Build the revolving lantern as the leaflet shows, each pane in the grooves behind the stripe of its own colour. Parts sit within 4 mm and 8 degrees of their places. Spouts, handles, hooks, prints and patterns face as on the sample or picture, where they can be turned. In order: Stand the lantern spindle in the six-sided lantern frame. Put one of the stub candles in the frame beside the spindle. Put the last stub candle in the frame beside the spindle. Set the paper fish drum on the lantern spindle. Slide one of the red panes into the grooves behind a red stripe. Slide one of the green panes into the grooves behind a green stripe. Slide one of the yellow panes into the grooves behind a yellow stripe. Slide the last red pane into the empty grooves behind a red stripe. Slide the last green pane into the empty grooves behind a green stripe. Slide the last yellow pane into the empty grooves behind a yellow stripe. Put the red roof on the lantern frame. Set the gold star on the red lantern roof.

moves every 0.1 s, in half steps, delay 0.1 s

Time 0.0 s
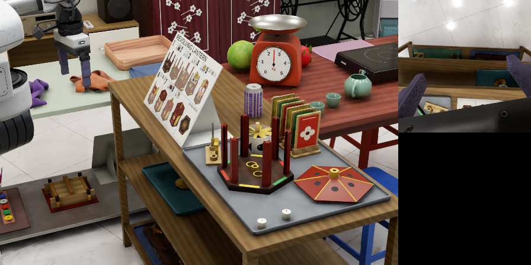C526 R417661659500600500439501579110e336617619

hold
Re500518508
Re499546520
Re502566528
Re506568528
Re512566527
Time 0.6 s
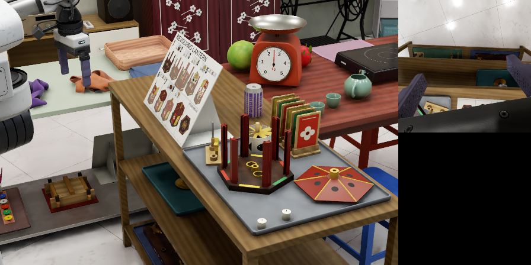C526 R417661659500600499439501579110e337629624

Re516566527
Re519568527
R496500500502500498500
R494498502506498494500
R486494503513496485500e466498470
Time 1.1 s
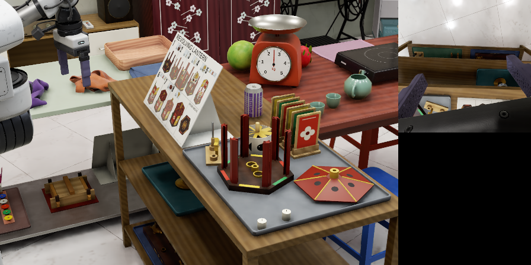C526 R416661659502600501439501579110e338642627

R482492505519496479500e443498449
R476490505523496475500e436496435
R476490505523496473500e438520435
R476488507525496473500e447542441
R476488507525496473500e457556444
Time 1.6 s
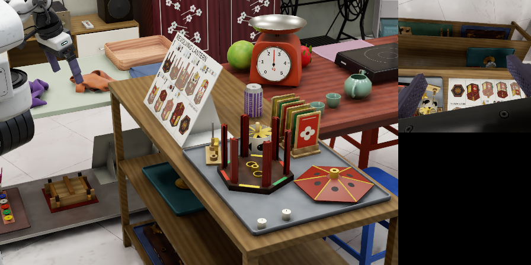C526 R411659661525595521435500576110e324645613

R476490505523496475500e463560446
R478490505521496477500e471554449
R484490505515498483500e484546467
R490496503507498490500e497544488
R496500502504500496500e504526500
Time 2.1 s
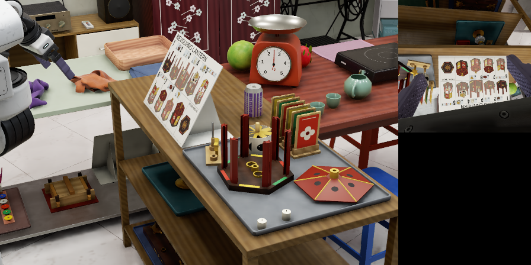C526 R406656662540584536433500574110e318659603

Re502510502
hold
hold
hold
Re506512508
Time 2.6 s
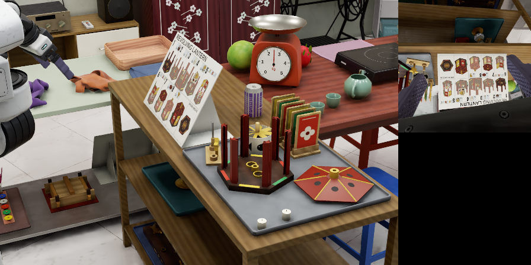C526 R406656662541584536433500575110e318660603

Re513524513
hold
hold
hold
hold
B503501498
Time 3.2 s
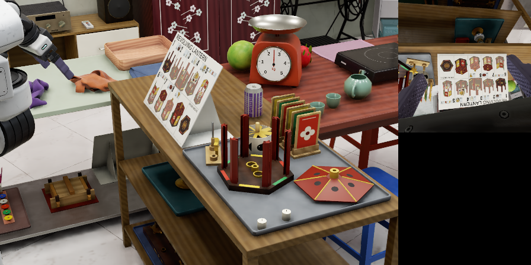C526 R406656662541584536434500575110e320663605

B512504492
B524508483
B537513474
B547516466
B555518461
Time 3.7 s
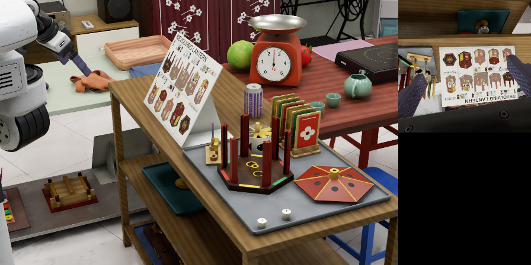C526 R424656670543584533439500579110e334663619

B559519458
B560519457
B558519458
B554517462
B546515467
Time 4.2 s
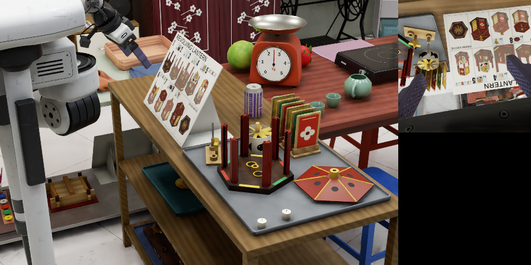C526 R466656683548584526452500588110e369663646

B536512474
B523508483
B511504492
hold
hold
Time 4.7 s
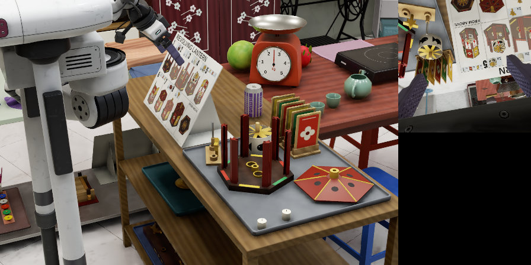C526 R481656686549584524457500590110e383663654

hold
hold
hold
hold
R504502498498494502460
R510506497496484506460
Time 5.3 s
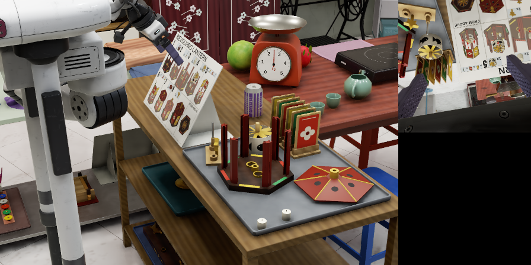C526 R481656686548584524455500589110e383662655

R522514493493470512460
R531520488489456517460e528436535
R539526484483444519460
R543526480479438519460e550382537
R547528477477436517468e556368529
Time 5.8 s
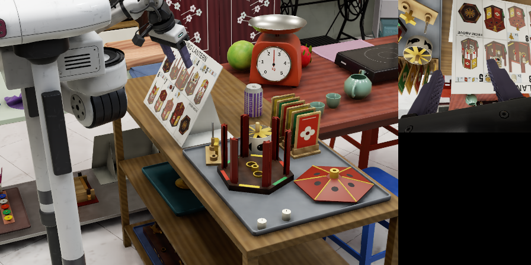C526 R491663682520594528419500559038e392643664

R545526478477434513500e572398528
R547530475474434509500e580446532
R549536475472434508500e576476532
R549552473472436504500e570504530
R547568475474442499500e555524525
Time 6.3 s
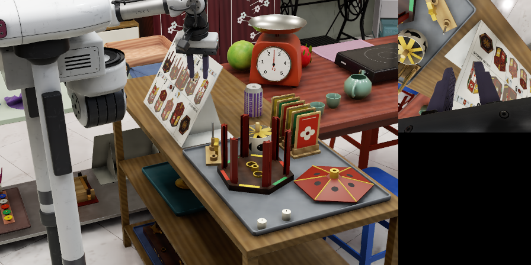C526 R502672675500599512400499508028e412629671

R539584480480454499500
R527590486486466499500
R518584491492480496500
R508572496496490496500
R502548498e496522500
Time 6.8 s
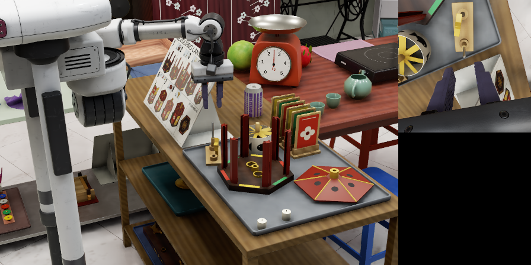C526 R509694672500600500402500481028e418641675

R502528500
R500510500500500500500
R500502500
hold
hold
R500512500
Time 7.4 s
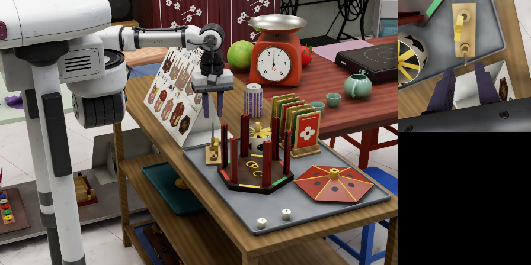C526 R509697672500600499402500480028e417642675

R498526500
R498540500
R500548500
R500552500
R500550500
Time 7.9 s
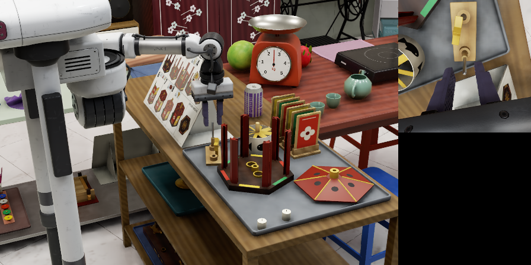C526 R509706672500600499402500480028e417648675

R500536500e502512500
R500522500
hold
hold
hold
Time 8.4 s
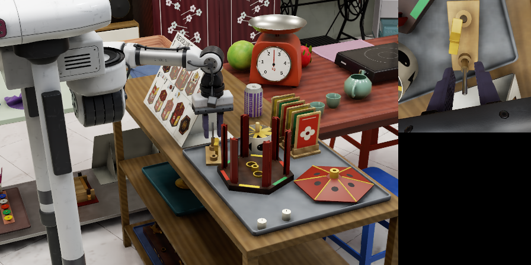C526 R508713672500600499402500480028e417650675

R500500500500500500472
hold
hold
hold
hold
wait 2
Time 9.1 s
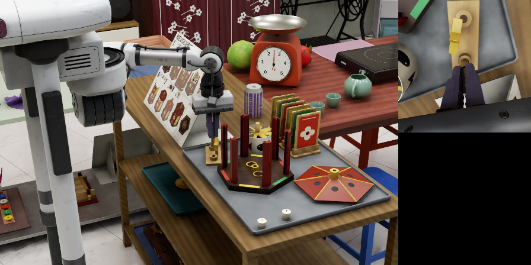C526 R508713672500600499402500480004e417650675

hold
R500494500
R500484500
R500466500
R500450498
R506432494
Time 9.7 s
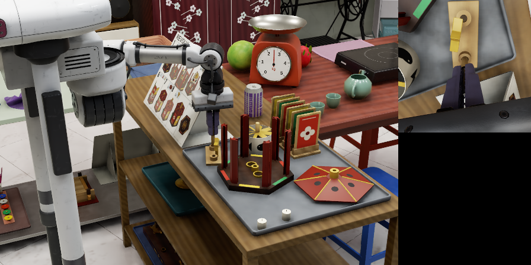C526 R509708672500600499402500480004e417647675

R513414483e518452503
R528414464500498502500e532446506
R541428446e551456509
R552450431500496500500e567466508
R560472423498496500500e577474508
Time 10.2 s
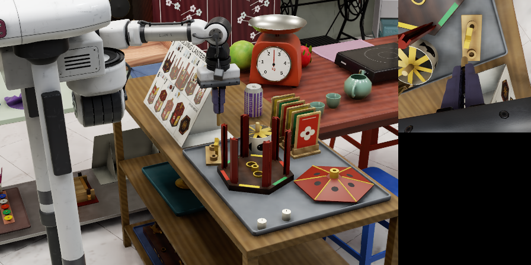C526 R515688663499600500402499479004e427636676

R564492418498496500500
R566504416500496500500
R560524421500496498500
R554548431
R541566450500498500500e560526499
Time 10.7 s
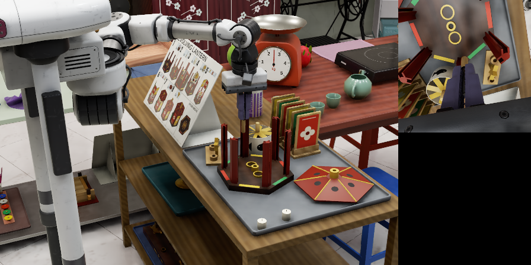C526 R531689641499600500403499475004e449636677

R524574469500498500500e540526498
R511562485
R504540494
R500518498
R498506500
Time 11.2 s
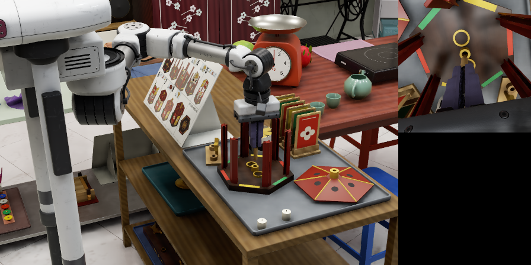C526 R536704635499600499403499474004e455641677

hold
hold
R500508500
R500518500
R500522500
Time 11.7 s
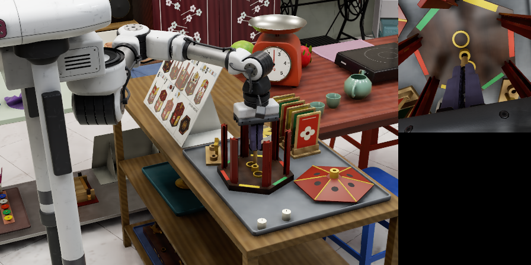C526 R536706635499600499403499474004e455643677

R500522500
R500522500
R500524500
R500524500
R500522500
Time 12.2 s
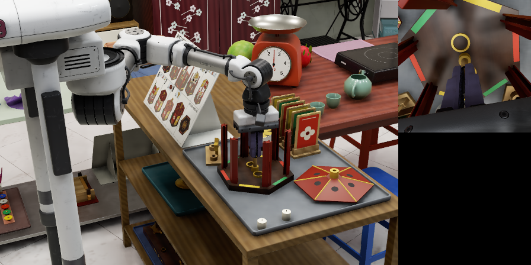C526 R536711635499600500403499474004e455646677

hold
hold
R500512500
R500508500
R500504500
R500502500500500500517e500494500
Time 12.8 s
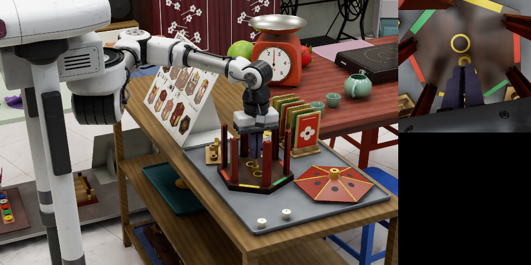C526 R536711635499600500403499474004e455646677

R500500500e500492500
hold
hold
hold
hold
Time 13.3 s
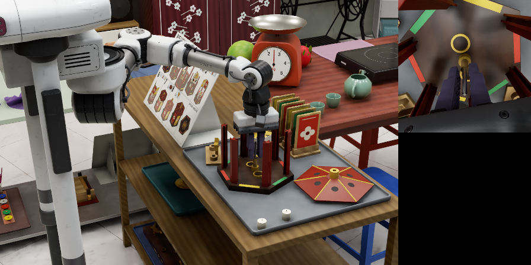C526 R536711635499600500403499474021e455645677

R500498500
R500486500
R500470500
R502440498
R504414494500502500500e504454496
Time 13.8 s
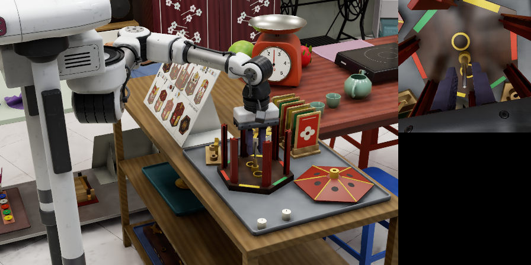C526 R536704635500600500403499474021e455642677

R507402478500510500500e514450493
R512406459500516500517e529452488
R520426435500526500500e553460483
R525452412500532500500e569476480
R530478398500538500500e583488475
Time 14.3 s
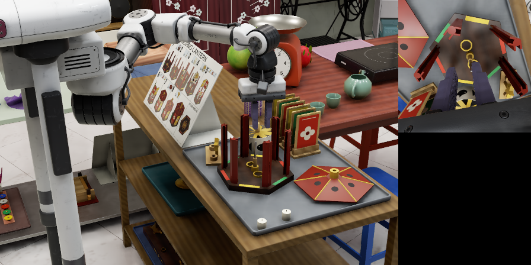C526 R540683621500600500400500492033e465631674

R530500396500540500500e588496469
R532512396500540500500e590504465
R530522396500538500500e590508459
R529538402498536500500e586516455
R525558412498534500500
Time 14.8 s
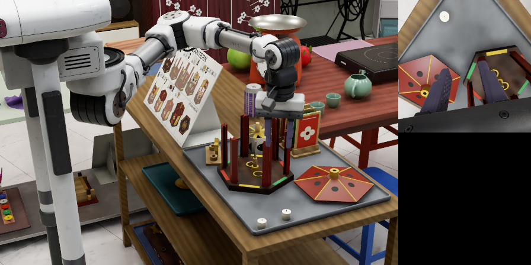C526 R547687594499600500404499528038e489632663

R520578431500526500500
R513592449500518500500
R508592471498510500500
R503580488498506498500e510538495
R500552496
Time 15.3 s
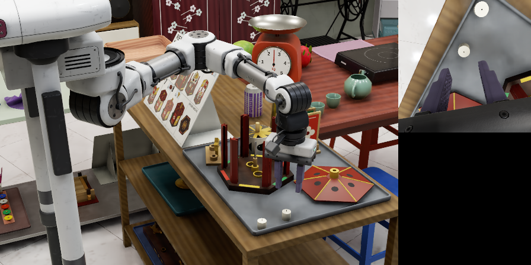C526 R550711582499600500410499543038e499643657

R500526498
R500512500
hold
hold
hold
R500510500
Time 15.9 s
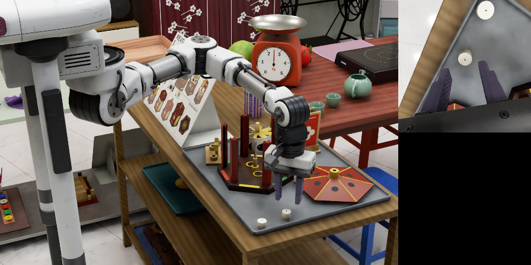C526 R550713582500600500410500543038e499645657

R500524502
R498538502
R498542502
R500534500
R500522500
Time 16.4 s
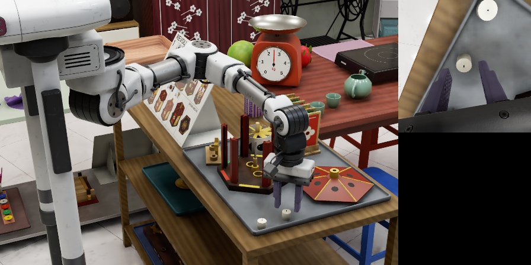C526 R550721582500600500410500543038e499650657

hold
hold
hold
R500500500500500502479
hold
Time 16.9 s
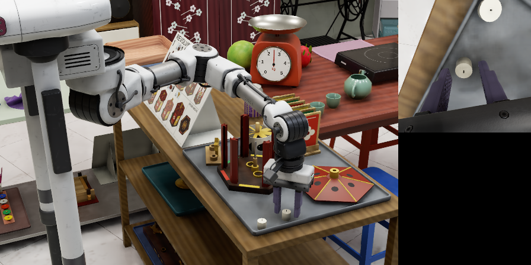C526 R550723582499600500410500543038e499651657

hold
hold
hold
hold
R500494500e502486500
R500484500e500484500
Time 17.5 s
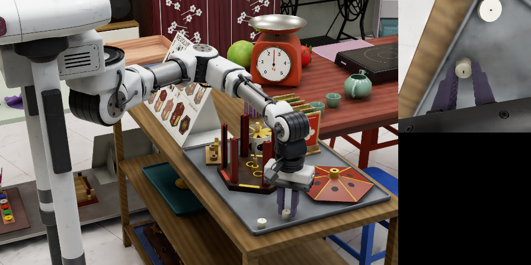C526 R550723582499600500409499543020e500650657

R500462500e498478504
R500436502
R498418508
R497402518
R490402531e471448518
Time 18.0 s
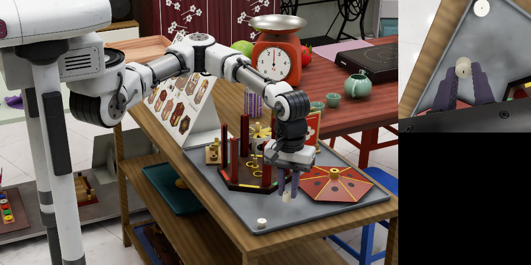C526 R550705584499600500409499542020e497641659

R487406547500500500500e457448524
R483418563
R480432577
R477446587
R473456594e420484536
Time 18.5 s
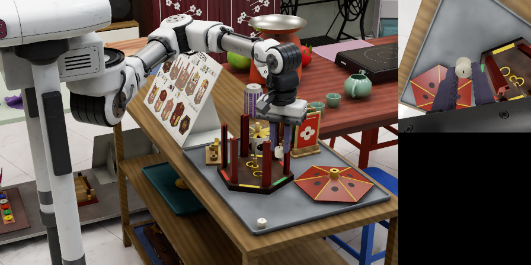C526 R545684601500600499409500543020e482632667

R471464596e420488532
R473466598e421494528
R473472598e425502524
R473482600e427506520
R473504596e433510516
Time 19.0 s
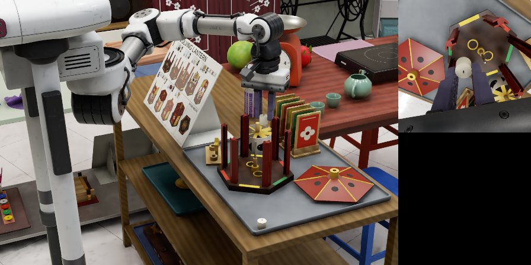C526 R538676628499600499410500543020e461632675

R477536587
R482566567
R490590541
R495602518e486550505
R498606506
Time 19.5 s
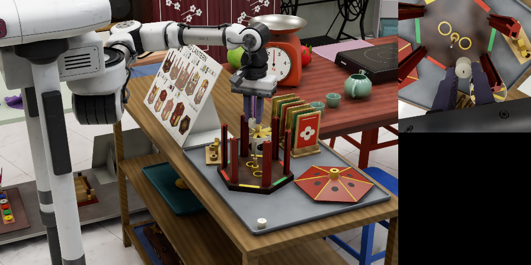C526 R535694643499600499409500543020e451642678

R500598500
R500584498e498538500
R500562498
R500536500
R500516500
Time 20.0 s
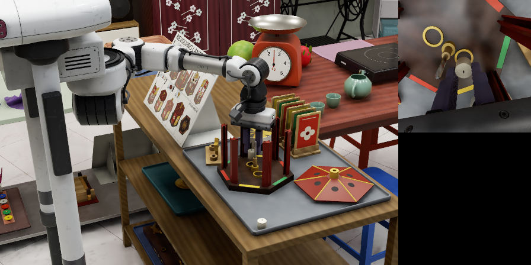C526 R534714643499600499410500543020e450652678

hold
hold
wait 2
R500506500
R500512500
R500516500
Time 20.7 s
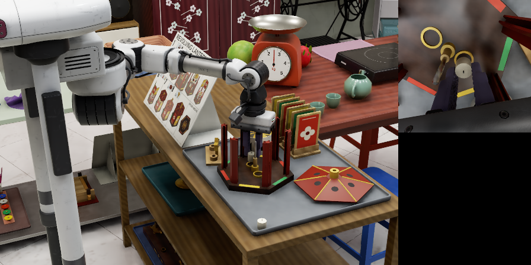C526 R534715643499600499409500543020e450653678

R500516500
R500514500
R500510500
R500506500
hold
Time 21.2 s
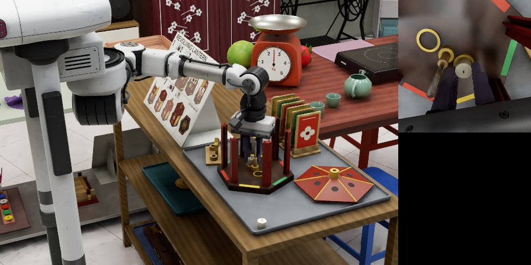C526 R534719643499600499410500543020e450655678

hold
R500502500500500500510
R500502500500500500508
hold
hold
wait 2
